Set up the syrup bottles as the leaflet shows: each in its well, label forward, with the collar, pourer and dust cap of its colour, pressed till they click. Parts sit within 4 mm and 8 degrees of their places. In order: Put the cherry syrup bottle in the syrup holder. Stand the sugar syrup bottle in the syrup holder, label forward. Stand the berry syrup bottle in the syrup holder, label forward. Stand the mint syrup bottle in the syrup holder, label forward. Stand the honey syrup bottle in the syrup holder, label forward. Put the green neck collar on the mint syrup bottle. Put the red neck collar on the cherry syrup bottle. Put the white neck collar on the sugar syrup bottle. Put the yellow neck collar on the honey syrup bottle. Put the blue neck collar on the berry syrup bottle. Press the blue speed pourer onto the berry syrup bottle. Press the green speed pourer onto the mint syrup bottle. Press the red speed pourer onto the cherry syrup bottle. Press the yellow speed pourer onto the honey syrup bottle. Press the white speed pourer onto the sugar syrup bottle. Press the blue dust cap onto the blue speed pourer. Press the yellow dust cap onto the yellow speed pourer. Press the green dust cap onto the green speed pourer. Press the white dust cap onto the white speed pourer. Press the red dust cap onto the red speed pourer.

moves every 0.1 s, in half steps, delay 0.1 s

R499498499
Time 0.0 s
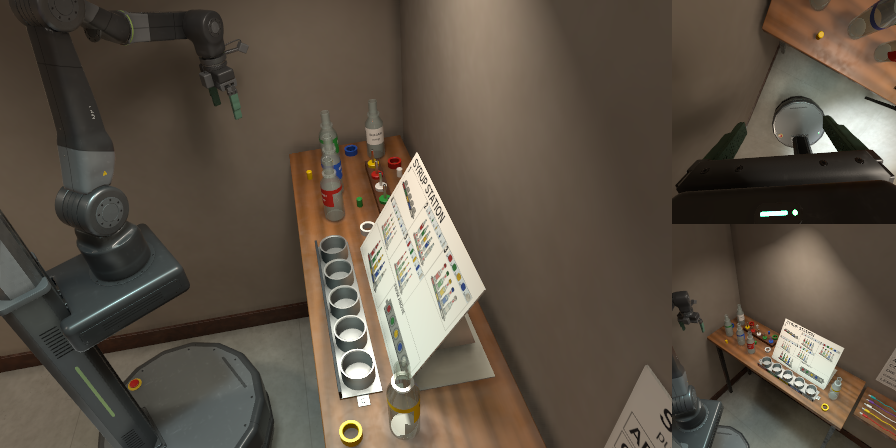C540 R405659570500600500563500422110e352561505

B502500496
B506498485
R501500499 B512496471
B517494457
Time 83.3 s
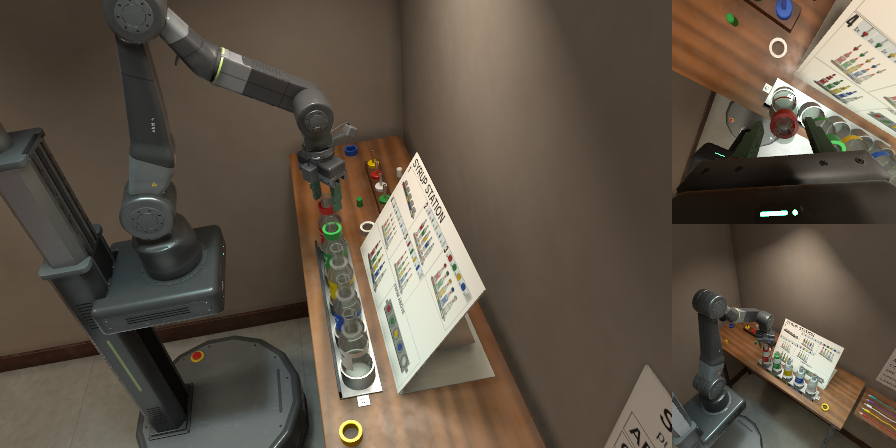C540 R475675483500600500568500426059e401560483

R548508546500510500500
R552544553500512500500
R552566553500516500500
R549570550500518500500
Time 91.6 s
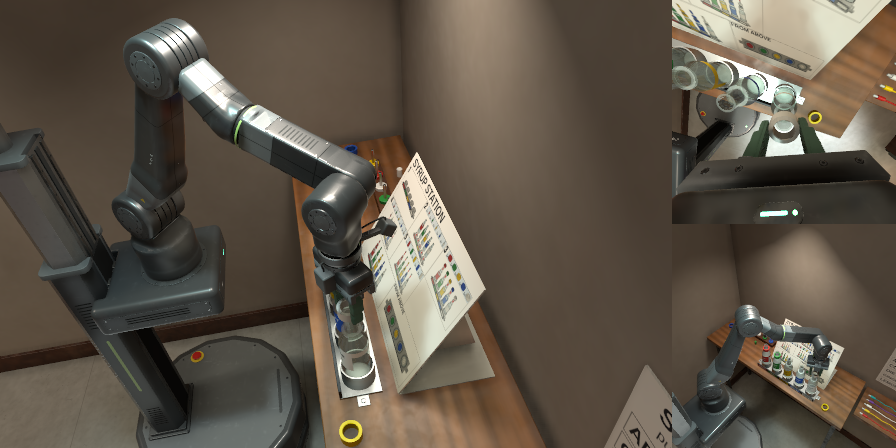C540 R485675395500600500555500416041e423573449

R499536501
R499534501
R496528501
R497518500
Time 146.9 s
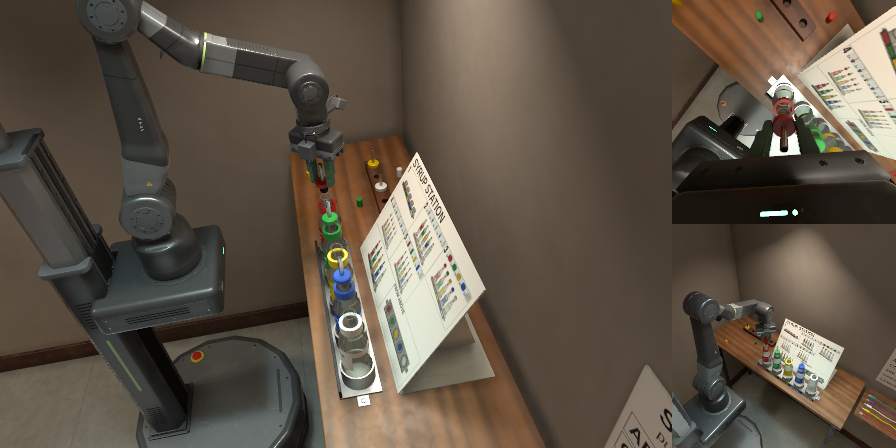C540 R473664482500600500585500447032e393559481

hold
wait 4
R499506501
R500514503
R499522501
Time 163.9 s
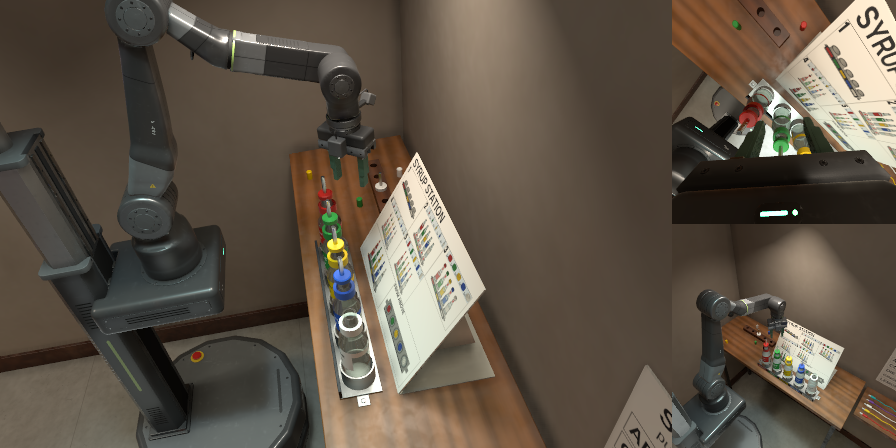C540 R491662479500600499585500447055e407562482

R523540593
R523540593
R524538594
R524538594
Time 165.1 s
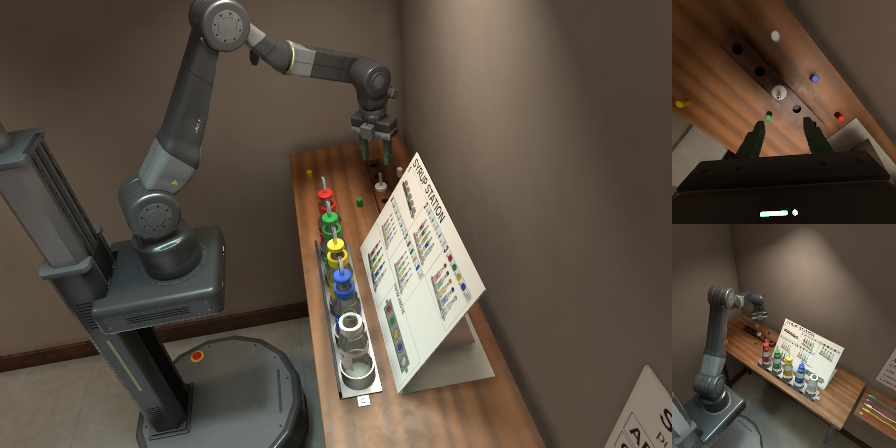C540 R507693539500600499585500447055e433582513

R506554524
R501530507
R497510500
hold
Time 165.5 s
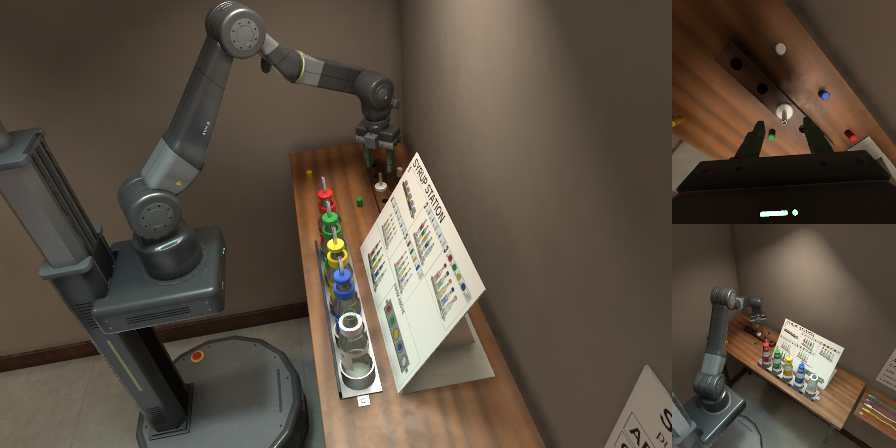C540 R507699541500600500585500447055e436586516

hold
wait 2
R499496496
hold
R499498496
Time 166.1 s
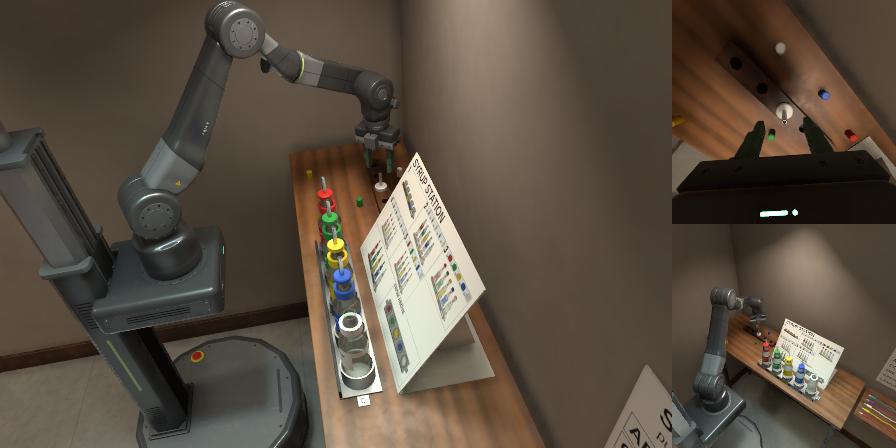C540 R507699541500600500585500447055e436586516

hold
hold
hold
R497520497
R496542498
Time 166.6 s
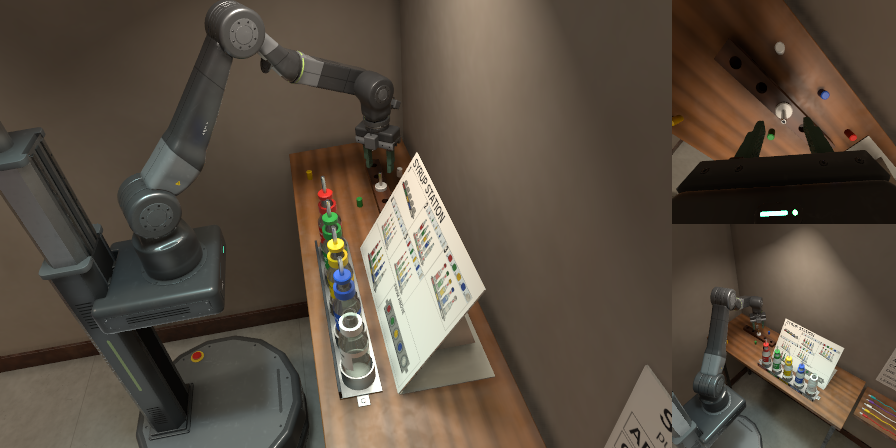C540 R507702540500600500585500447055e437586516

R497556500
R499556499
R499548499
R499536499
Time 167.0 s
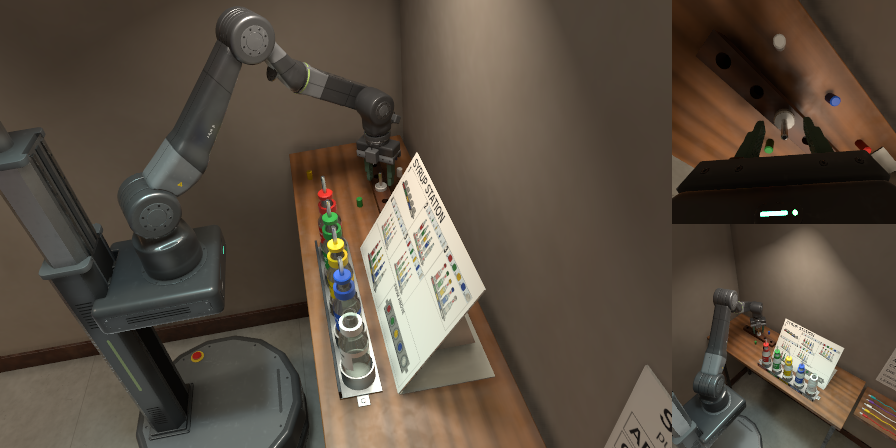C540 R507713541500600500585500447055e441592519

R499518499
hold
hold
R497498497500500500460
R499498499500500500460
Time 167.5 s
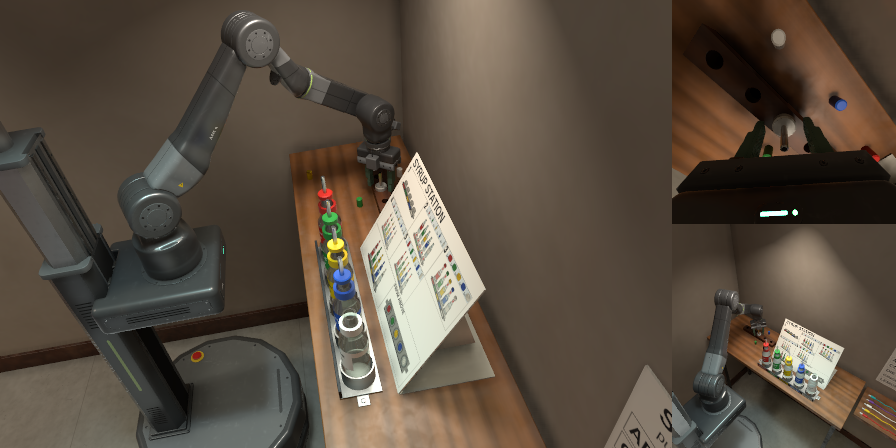C540 R507715541500600500585500447055e442593519

R499498499500500500460
hold
hold
R499498499500500500466
hold
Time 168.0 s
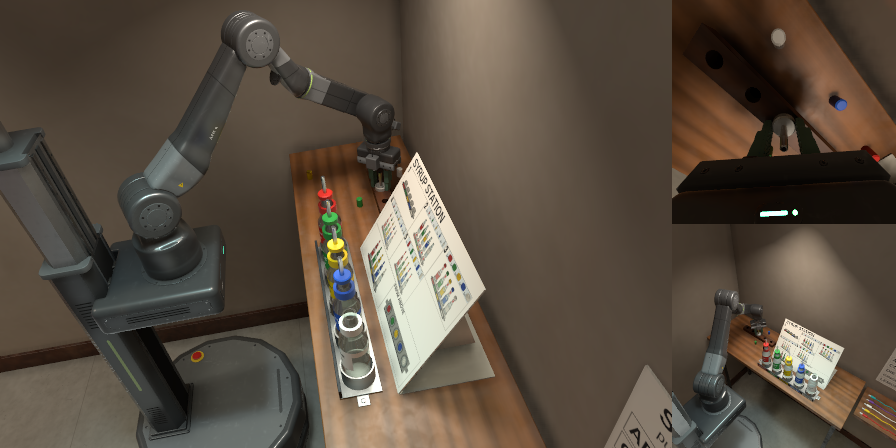C540 R507715541500600500585500447032e442593519

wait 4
R499468499
R497438497
R495414483
R494408464
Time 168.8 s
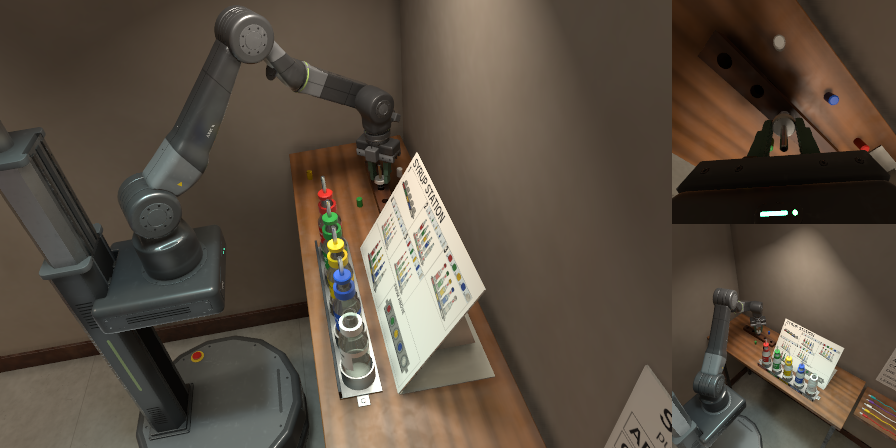C540 R507702539500600500585500447032e438588516

R491414440
R486428423
R485440410
R484448403
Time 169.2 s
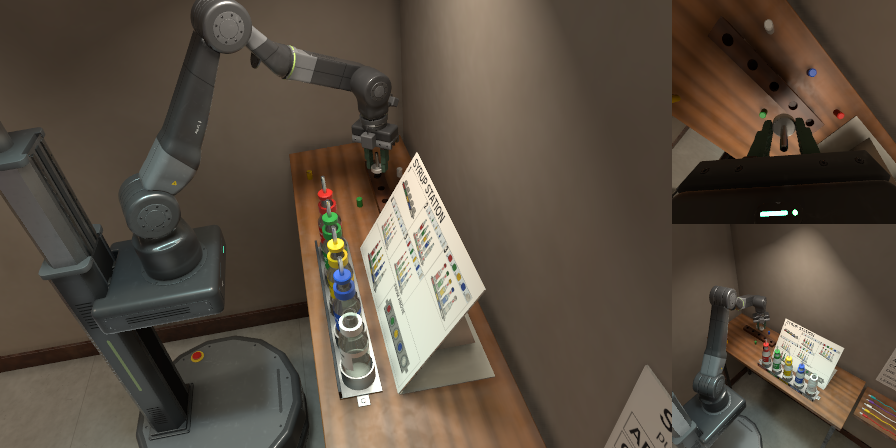C540 R504687522500600500585500447032e430577505

R484456400
R484460400
R484462400
R483460399
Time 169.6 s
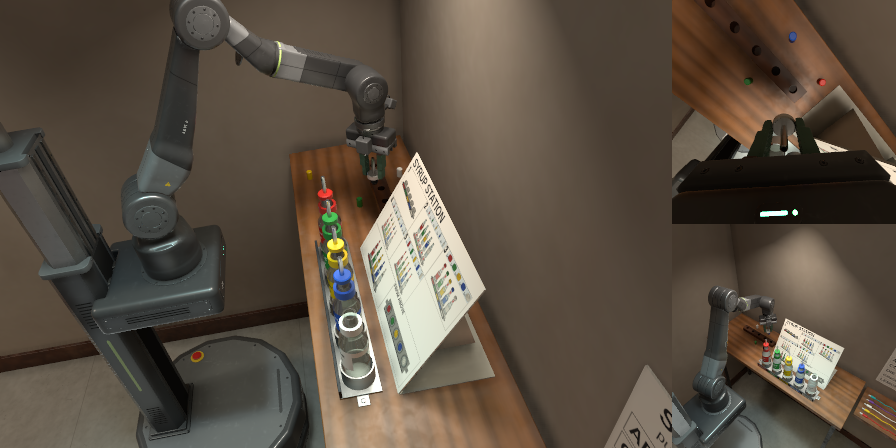C540 R501680503500600500585500447032e424571494

R483460399
R484462400
R484462400
R484460400
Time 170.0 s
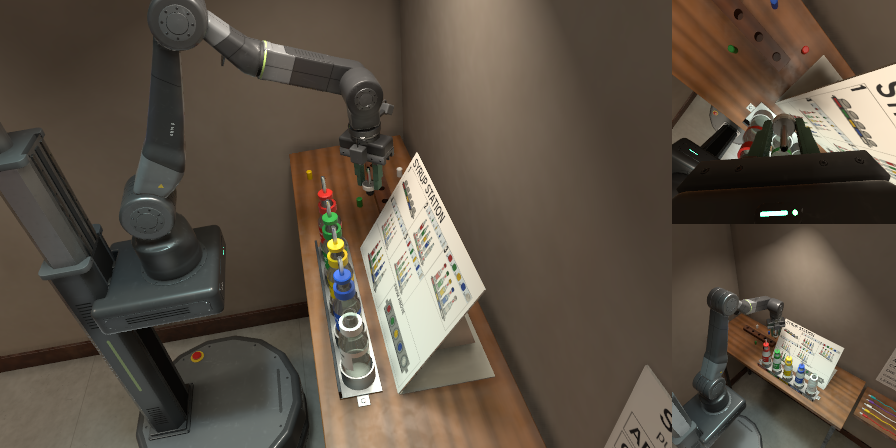C540 R498670479500600500585500447032e418567484

R483460402
R483460402
R484460400
R484460400
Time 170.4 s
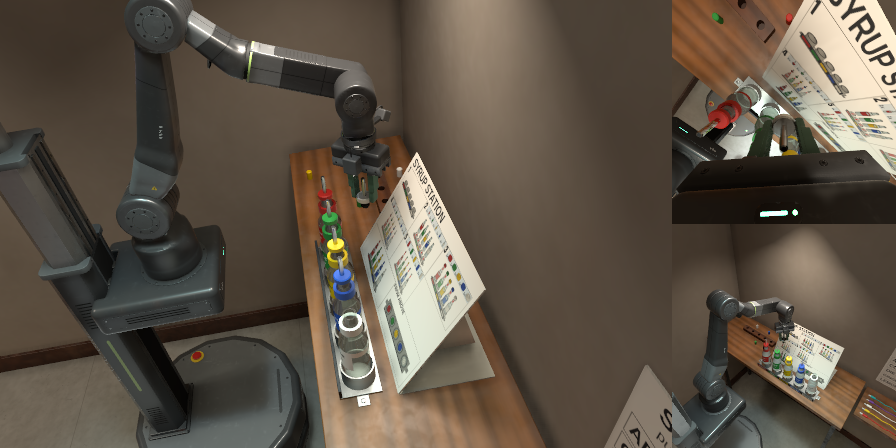C540 R495663461500600500585500447032e413564477

R483462402
R483462402
R484460400
R484460400
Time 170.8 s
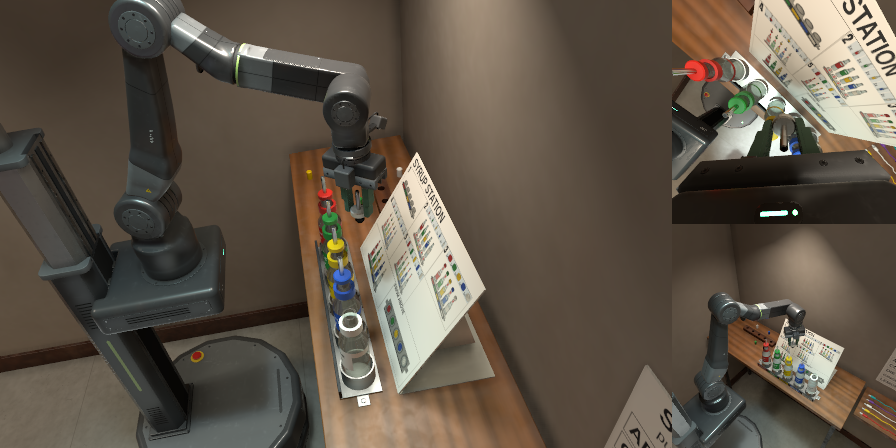C540 R492654436500600500585500447032e411564470

R483462402
R483462402
R483464402
R483470402
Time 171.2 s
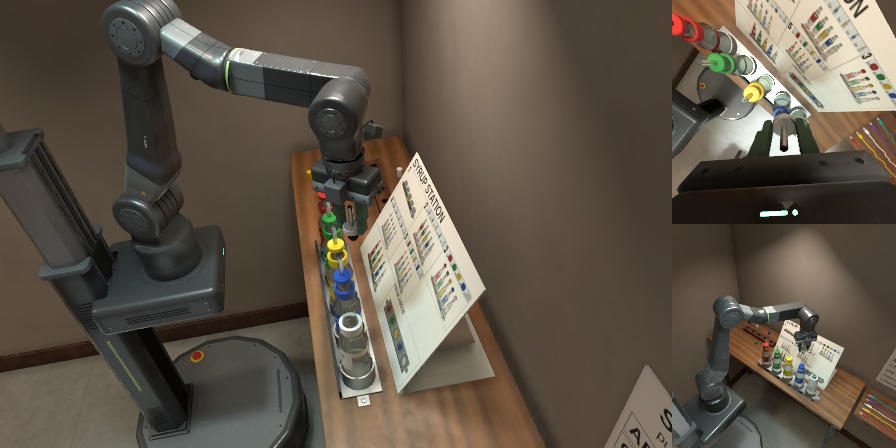C540 R488646415500600500585500447032e411565463

R483490402
R484516406
R488552424
R492578450
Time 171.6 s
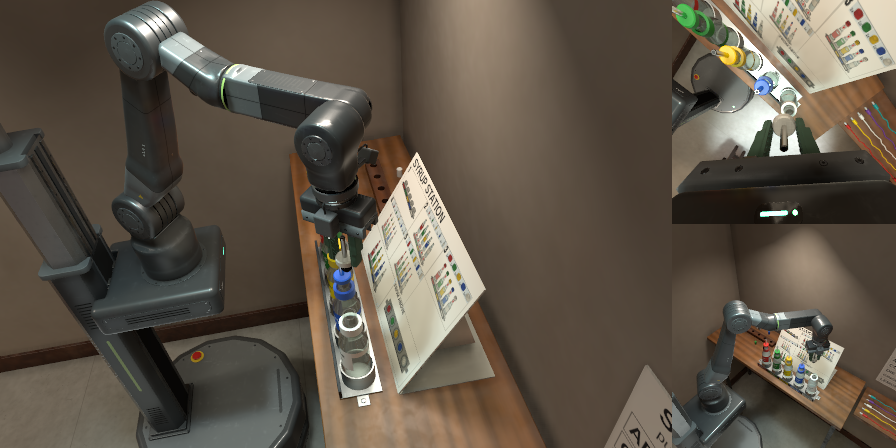C540 R486653396500600501585501447032e416568454

R495580477
R496562493
R496534501
R497510503
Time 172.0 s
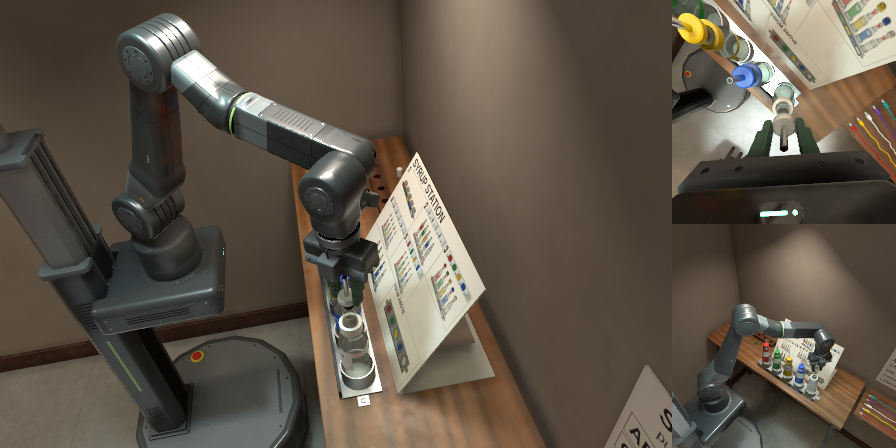C540 R485664394500600500585500447032e420571450

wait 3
R497498503
R497498506
hold
hold
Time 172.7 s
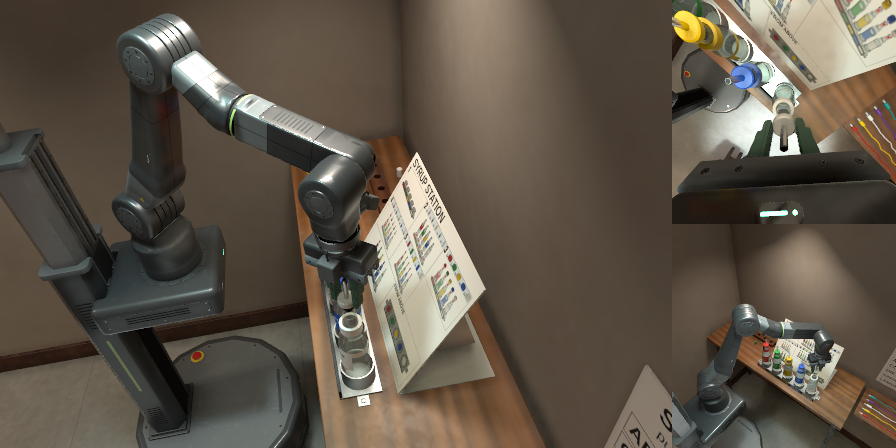C540 R485664395500600500585500447032e420571450

hold
R497504503
R497512503
R497520503
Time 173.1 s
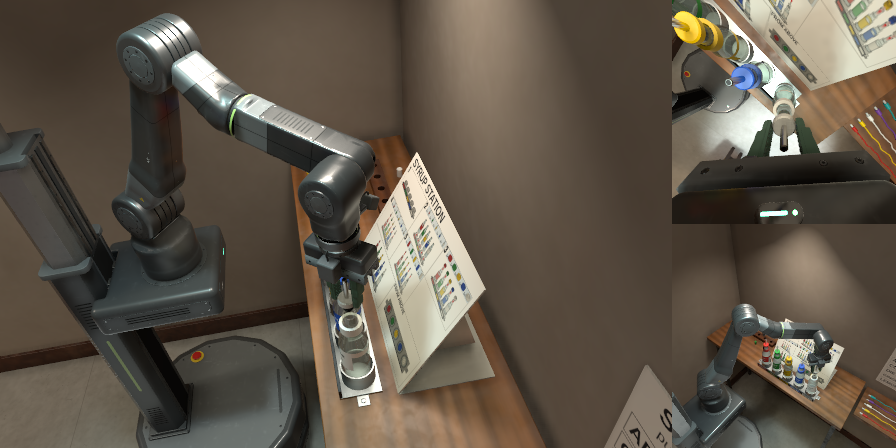C540 R485666395500600500585500447032e420571450

R497524503
R499526501
R499524501
R499522501
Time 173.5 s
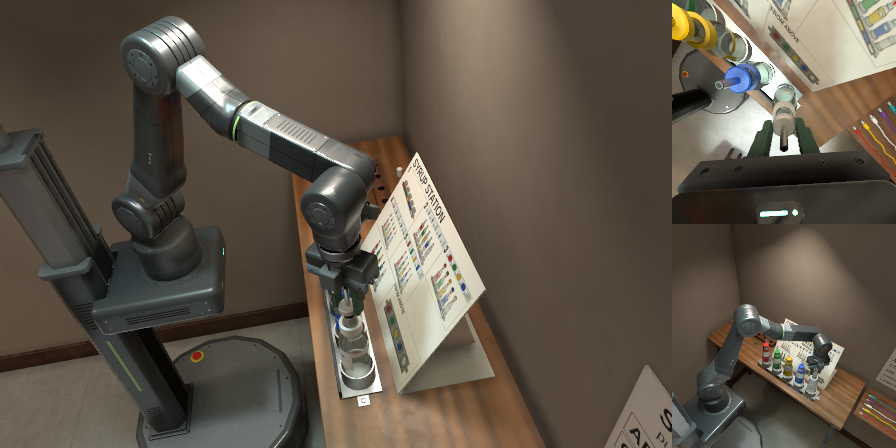C540 R485672395500600500585500447032e422572449

R497518503
R497514503
R497514503
hold
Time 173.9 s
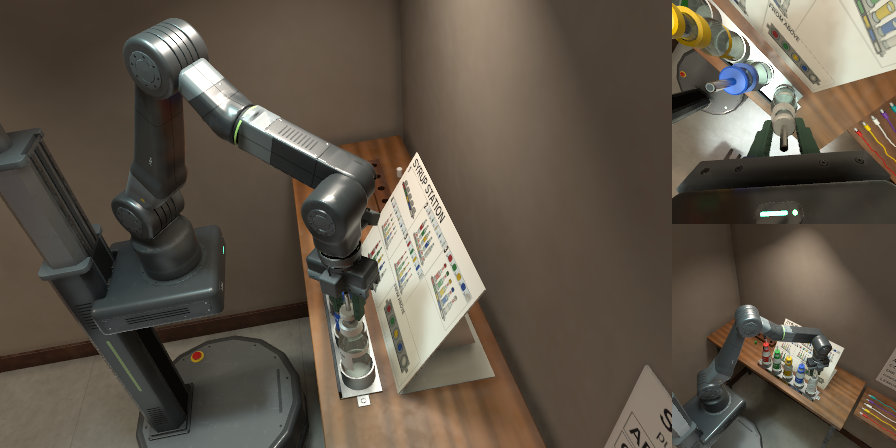C540 R485673395500600500585500447032e423572449

hold
R497506503
R497498503
R497492503
R497486503
hold
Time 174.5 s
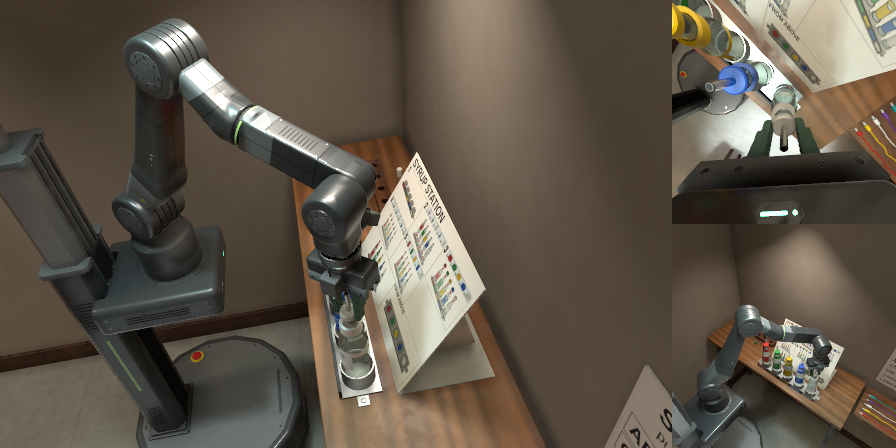C540 R485673395500600500585500447032e422572449

hold
hold
R497502503
R497508503500500500519
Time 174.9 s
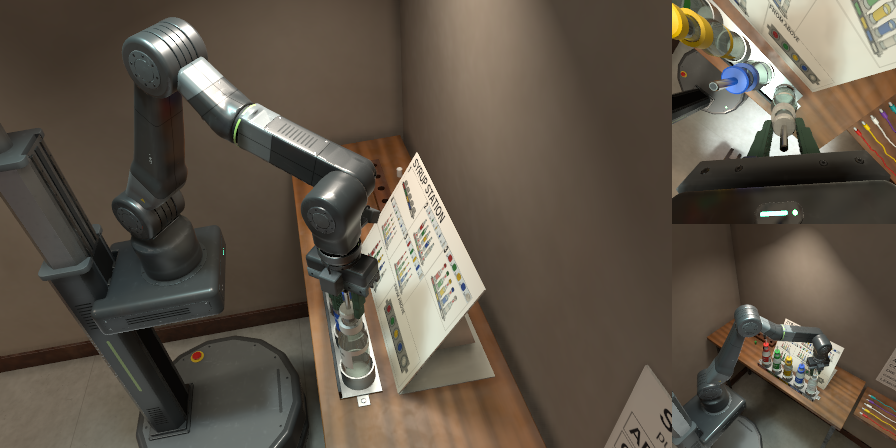C540 R485672395500600500585500447032e422572449

hold
hold
hold
R499500501
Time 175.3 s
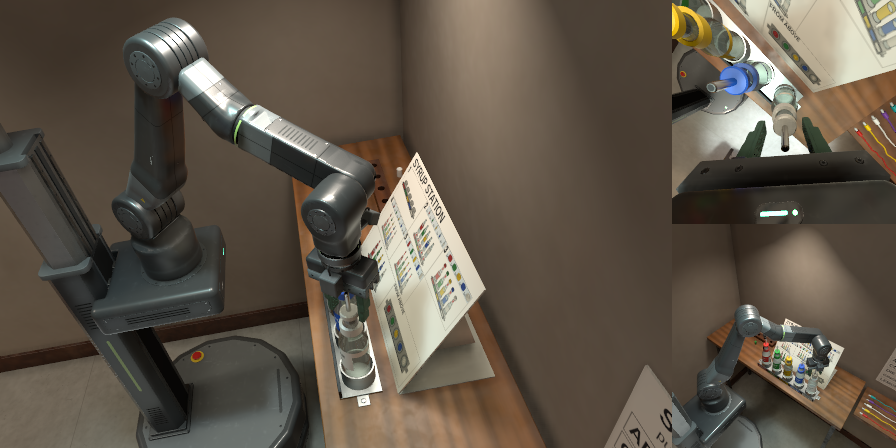C540 R485673395500600500585500447051e422572449

hold
hold
hold
R499466501500500500487
R497432503
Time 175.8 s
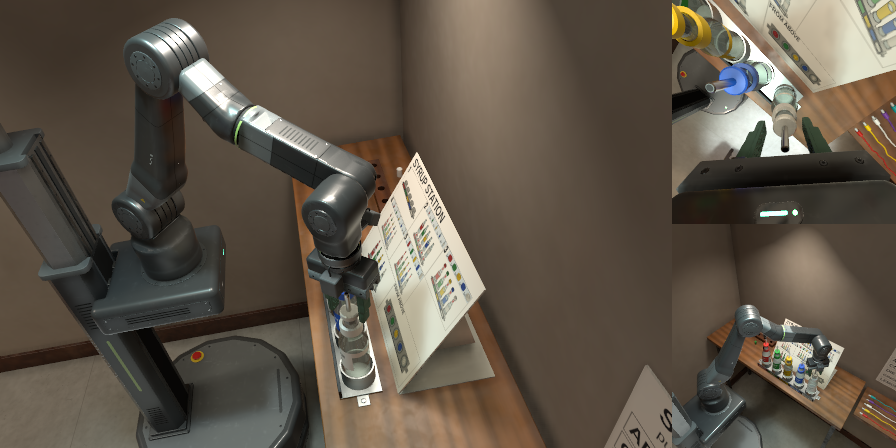C540 R485673395500600500585500447051e422572449

R497406506500504500500
R498396513500506500500
R503400535500508500500
R505416561500508500500
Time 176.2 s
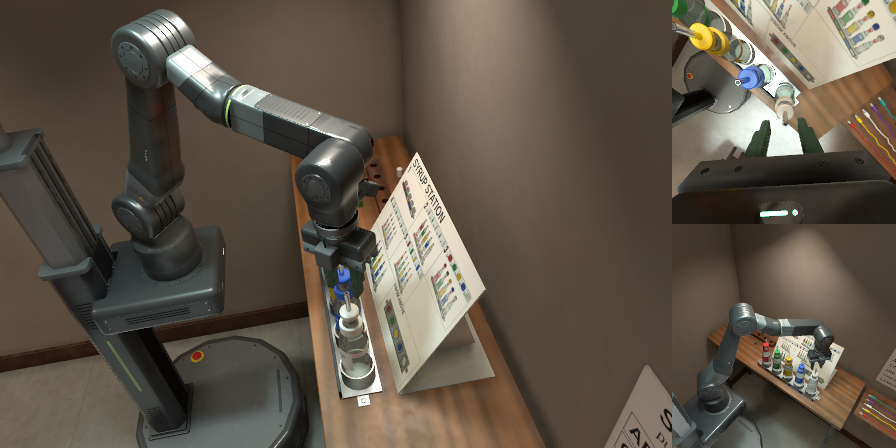C540 R486653397500600500583500445038e415568454

R506452587500510500500
R510486602500512500500
R513516608501512499500
R513530608503512500500
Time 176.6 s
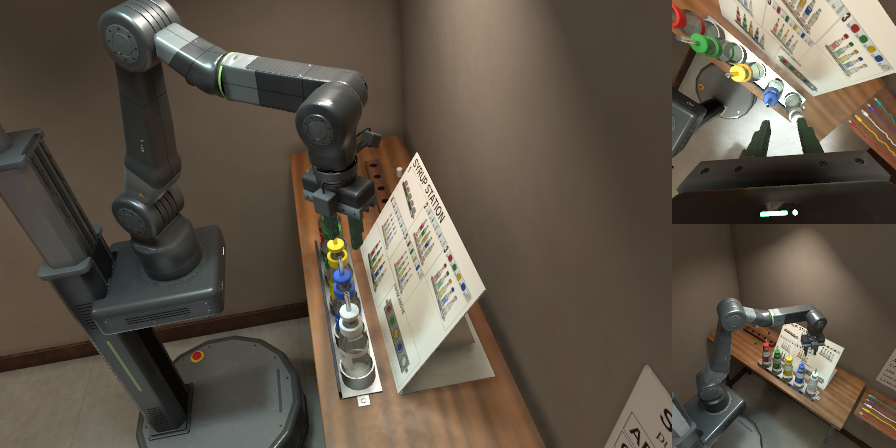C540 R488645415500600499579499438038e410564463

R511536607501512501500
R510538605500512500500
R510538605501514499500
R510536605501514499500
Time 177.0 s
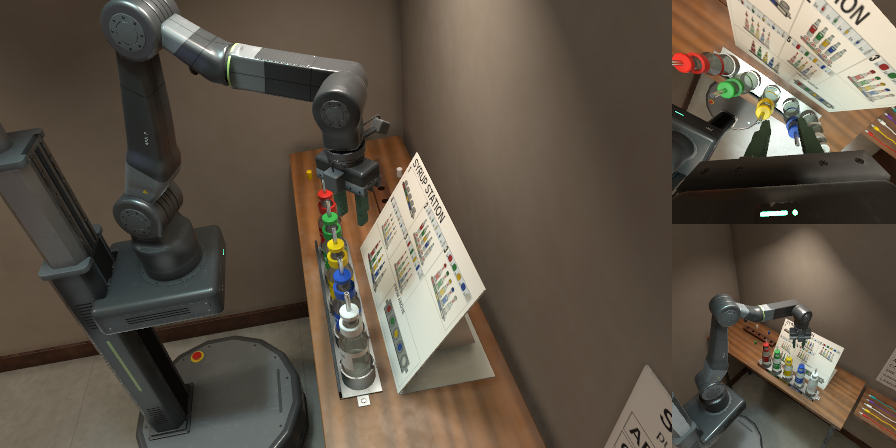C540 R491654441500600500571500430038e409563471

R511538607500514500500
R511538607500514500500
R510538605501516499500
R509536604501516499500
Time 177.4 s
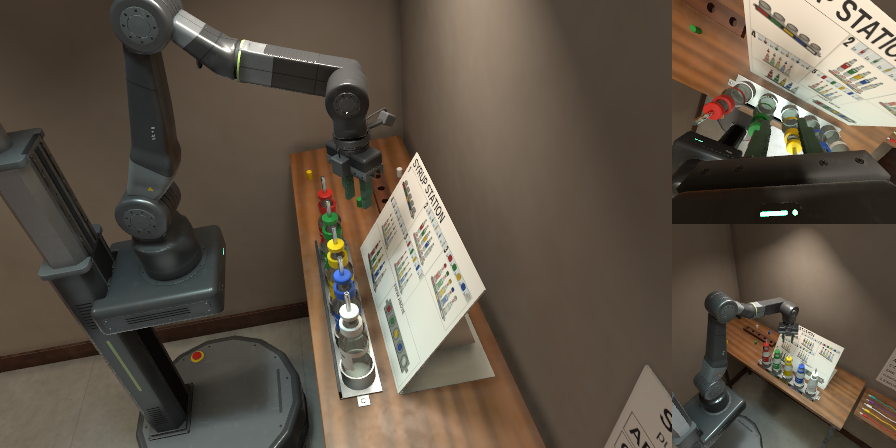C540 R493661461500600499565499424038e411563478

R511536604503514500500
R514538604503514500500
R521538603500514500500
R526538602500514500500
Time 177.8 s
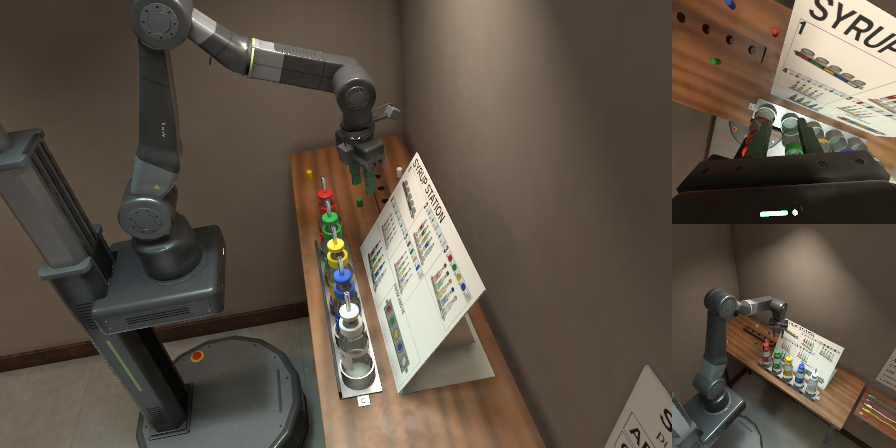C540 R497669483500600500556500417038e417566486

R533540598501514499500
R539538595501514499500
R546538591501514499500
R552538588501512499500
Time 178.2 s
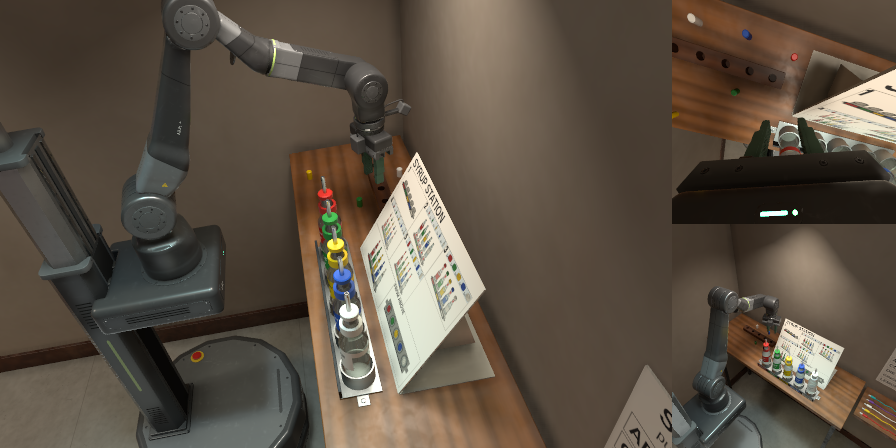C540 R504678504500600499546499411038e427573496

R557540586503512500500
R559542582503512500500
R559550576501512499500
R555560569500510500500
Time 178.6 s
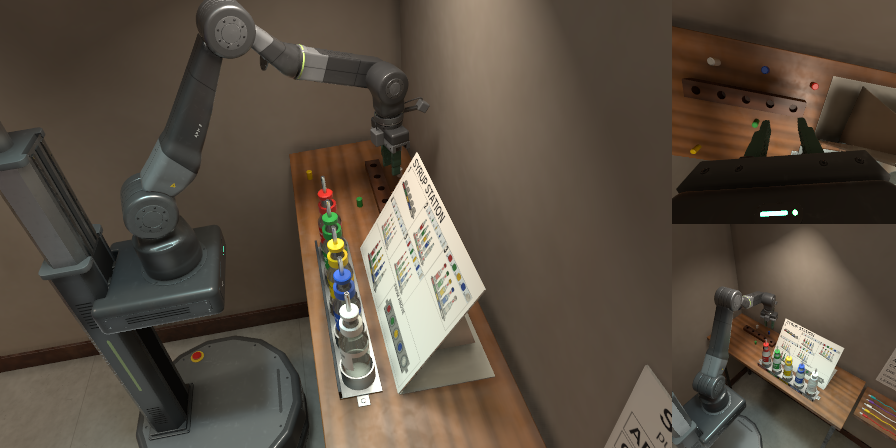C540 R519689524500600500537500407038e440585507

R547576557500508500500
R536588545501508499500
R522582526
R509566510501502499500
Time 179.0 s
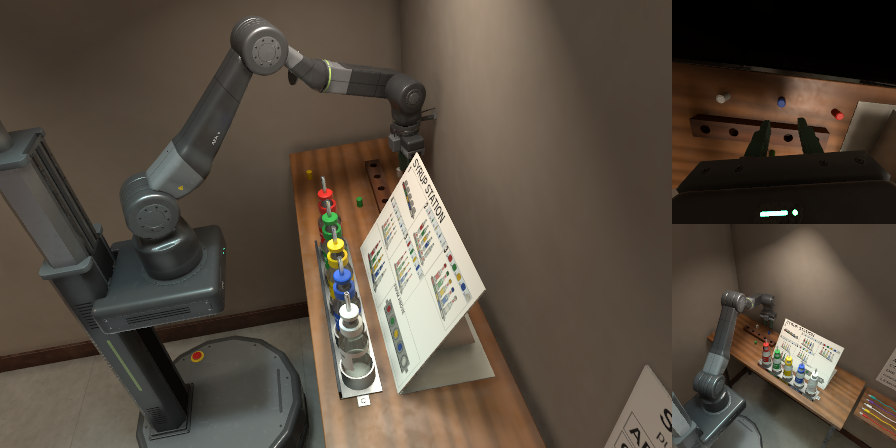C540 R526704534499600499532500405038e450599515

R501536501
hold
hold
hold
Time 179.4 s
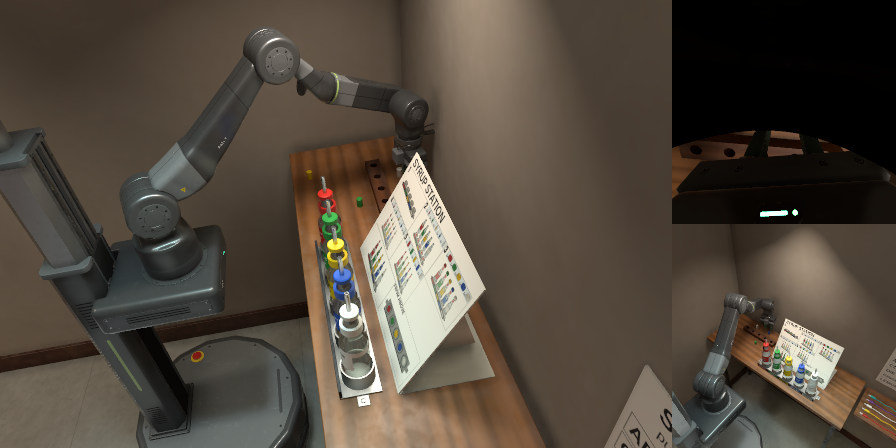C540 R527711535500600500532500405038e452602516

hold
hold
R499498496
R500498494
hold
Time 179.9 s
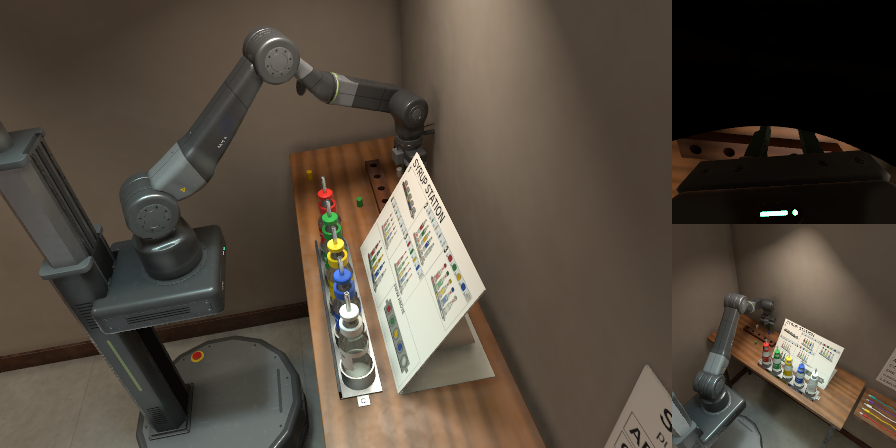C540 R527711535500600500532500405038e452602515

hold
hold
R497522497
R497544497
R500548497
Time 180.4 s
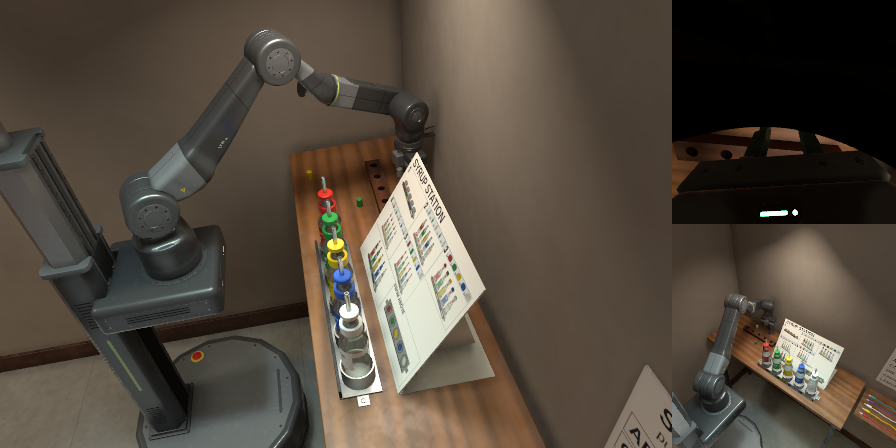C540 R527717534499600500532500405038e453604516

R499536499
R499520499500502497500
hold
R499498499500500500500
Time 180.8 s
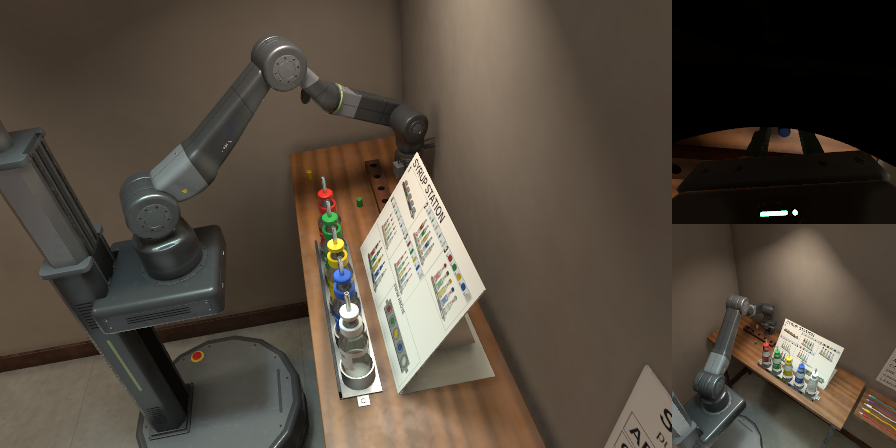C540 R527721534500600500531500405038e455606517

R499498499500500500462
hold
hold
hold
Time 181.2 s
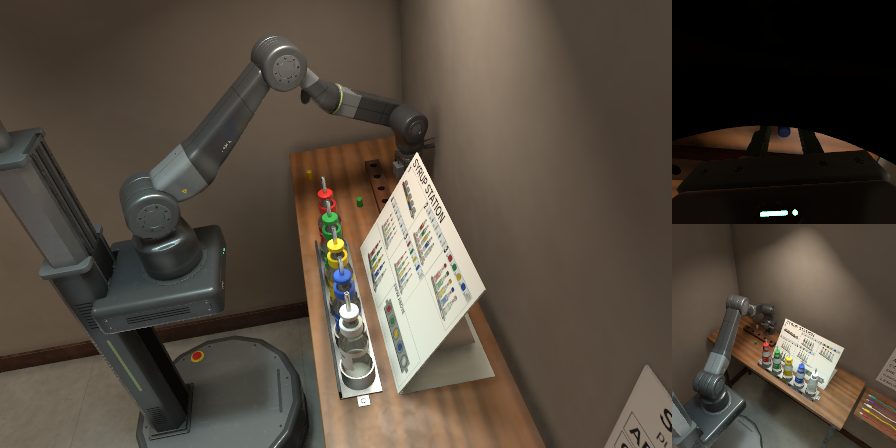C540 R527721534500600500531500405018e455607517

hold
hold
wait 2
R499466499
R499432499
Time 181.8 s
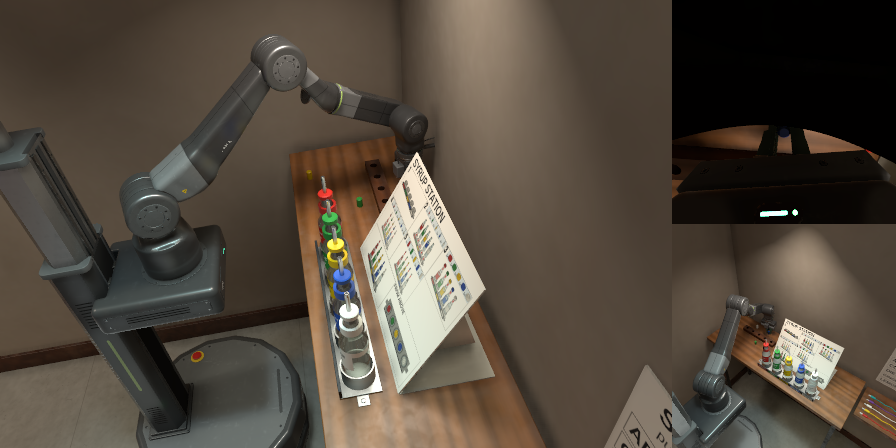C540 R528717534501600500531500405016e454605516

R496404498
R496392498
R499386499
R499386496
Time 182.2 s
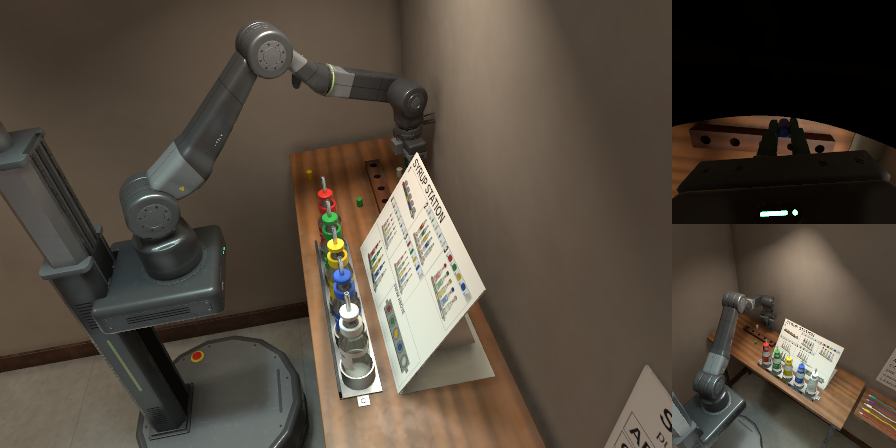C540 R527694534501600500531500405016e447595513

R494390484
R488392473
R479402451
R473416432
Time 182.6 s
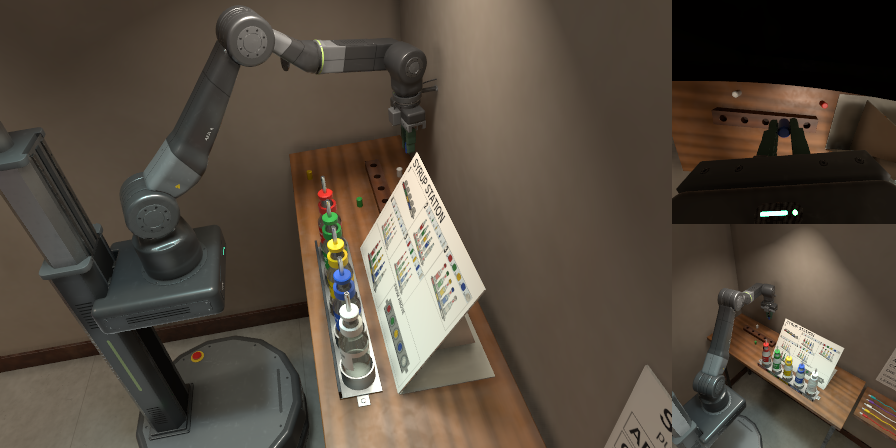C540 R524672527501600500531500405016e440585507

R467438414
R463456404
R460472398
R459480396
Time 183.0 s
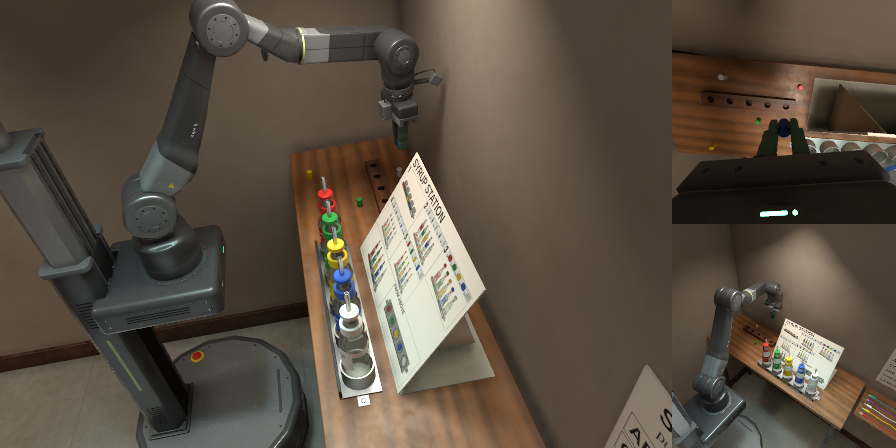C540 R517664506501600500531500405016e431575496

R459484394
R459484394
R458484395
R459484396
